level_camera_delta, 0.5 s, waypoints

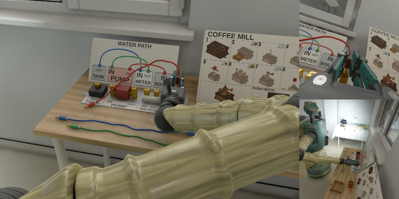R 116 499 896, 22 -10 97, 98 0 -22, 14. Camera 619, 1 55 83, 100 -1 0

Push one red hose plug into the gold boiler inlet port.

R496502484498500500486
